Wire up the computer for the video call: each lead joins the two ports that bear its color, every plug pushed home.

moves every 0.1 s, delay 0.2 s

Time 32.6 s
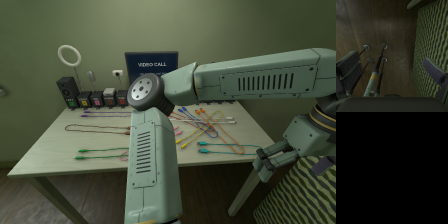C536 R569577295500600500600500501120e490547327 E499536

hold
B503499500
B512496501
B524492503
B537488505
B547485506
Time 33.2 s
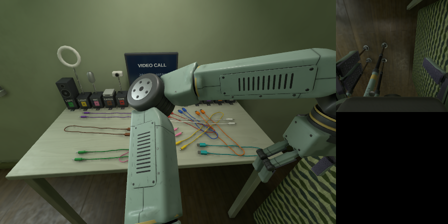C536 R569577295500600500600500501120e490547327 E499536

B554483506
B559481507
B561480507
B562480507
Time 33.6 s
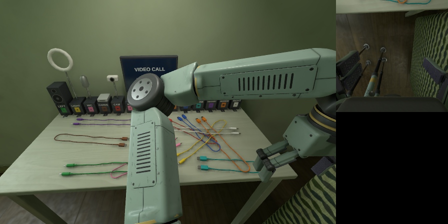C536 R569577295500600500600500501120e489547324 E499536

B558482507
B554483507
B546485506
B537488504
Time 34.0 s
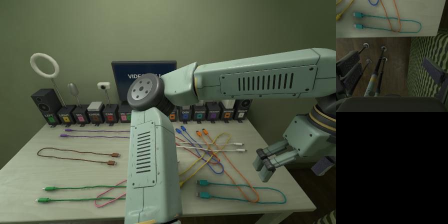C536 R569578295500600500600500501120e490547324 E499536

B525492503
B512496501
hold
hold
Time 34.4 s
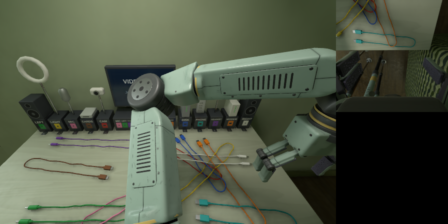C536 R569578295500600500600500501120e490547326 E499536

hold
hold
hold
R500499500
R500494500e500494500
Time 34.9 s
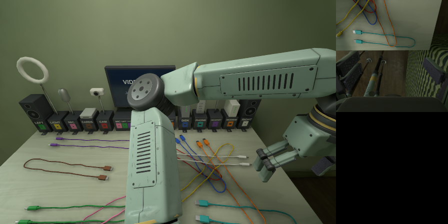C536 R569578295500600500600500501120e490547327 E499536

R500486500e500486500
R500478500e500479500
R500476500e500477500
R500477500e500477500
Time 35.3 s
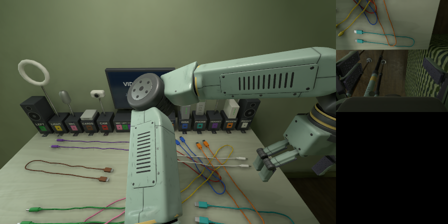C536 R569577295500600500600500501120e490548327 E499536

R500481500e500479500
R500489500e500486501
R500496500
hold
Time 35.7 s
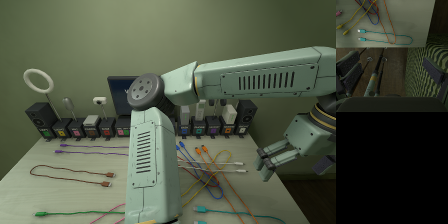C536 R569577295500600500600500501120e490547327 E499536

hold
hold
hold
E500508
E502527
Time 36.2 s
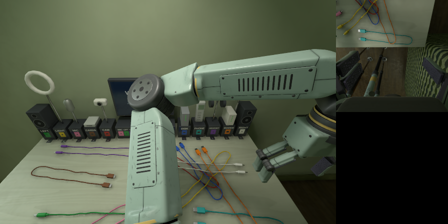C536 R569578295500600500600500501120e490547327 E499536

E503548
E504557
E503544
hold
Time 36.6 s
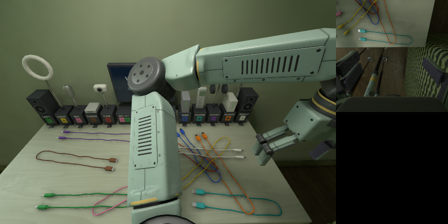C543 R569575296500600500600500501120e491544328 E500543

hold
hold
hold
hold
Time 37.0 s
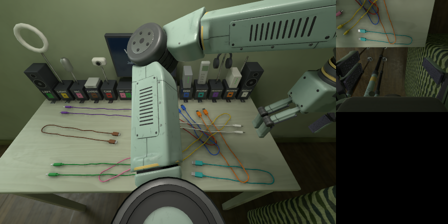C550 R570573297500600500600500500120e492542330 E500550

hold
R504500491496499498460
R509498479490498496460
R517494461481496493460
R524488447474493490460
R526479441469490490460
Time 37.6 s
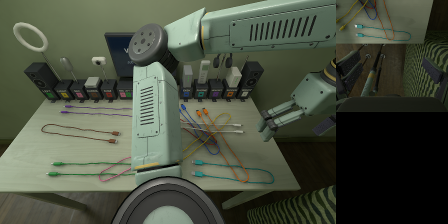C550 R572572292503600494600498501115e493543331 E500550

R526470439465488491460
R527459441462486493460
R527449445460485495460
R527441454459483497466
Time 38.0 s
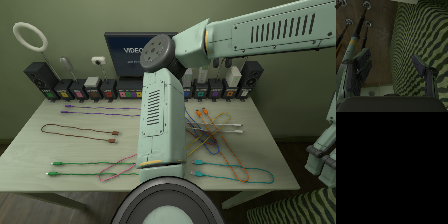C550 R582564269519587455598488519081e498551334 E500550

R528436464458482499500e505514503
R529431476456481502500
R531429488455480504500
R533429503454479507500
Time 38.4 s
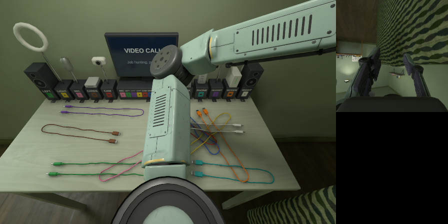C550 R594540248538549422589503545044e503557335 E500550

R533433516454479509500
R534441529454479511500
R532453539456480511500
R533464552455479514500
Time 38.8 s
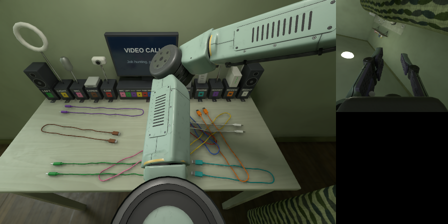C550 R608511248560501420571545554038e502556335 E500550

R535475564453477516500
R533492573455477517500
R528507575460478516500
R522517573465480515500
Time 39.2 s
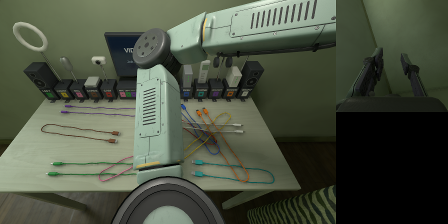C550 R622495268584473452543586527038e492543330 E500550

R516524569468481514500e486468478
R511533567469481514500e490476483
R508541567469480515500e495484488
R503547565471480516500e498491493
